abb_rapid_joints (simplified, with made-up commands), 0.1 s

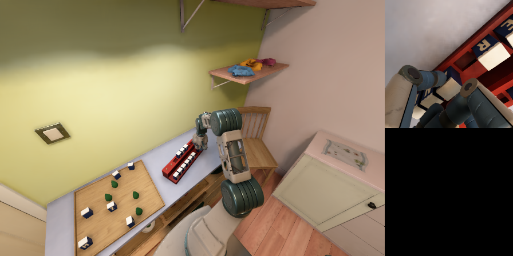R joints 89 -65 36 97 0 37 -41, 486 -352 867, 15 -7 -99, 94 31 12, 19, tips 0 -18 157, -23 0 98, 0 20 159, -21 0 125. Torso joints 591. Base. Camera 6 108 1576, 61 -50 -62, -64 -77 0
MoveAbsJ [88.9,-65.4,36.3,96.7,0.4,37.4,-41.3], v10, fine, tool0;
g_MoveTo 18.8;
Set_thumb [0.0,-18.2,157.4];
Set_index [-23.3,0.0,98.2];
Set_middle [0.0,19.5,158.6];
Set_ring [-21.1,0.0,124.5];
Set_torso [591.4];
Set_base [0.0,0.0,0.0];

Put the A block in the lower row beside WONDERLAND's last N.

MoveAbsJ [87.3,-62.7,38.2,93.8,-1.0,40.8,-41.4], v150, fine, tool0;
g_MoveTo 4.3;
Set_thumb [0.0,-10.8,154.3];
Set_index [-23.1,0.0,97.9];
Set_middle [0.0,7.1,153.0];
Set_ring [-20.9,0.0,124.3];
